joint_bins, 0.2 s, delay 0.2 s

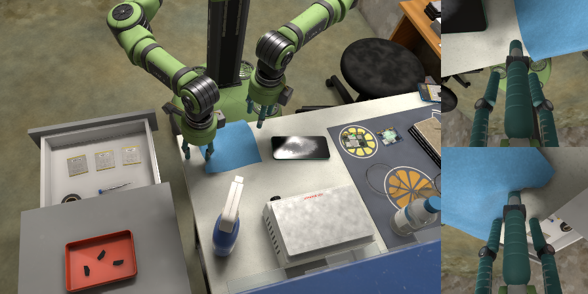R joints 78 40 -74 72 77 -95 -42, 571 -274 273, 0 -2 -100, 95 -31 1, 46. L joints 96 -11 -97 50 99 -88 72, 522 -95 318, 0 1 -100, 21 -98 -1, 47. Torso joints 561. Camera 1010 -369 1051, -48 17 -86, 25 97 5

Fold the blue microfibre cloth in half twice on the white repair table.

128 128 128 128 128 128 128 116 126 123 126 118 126 128 118 118 128
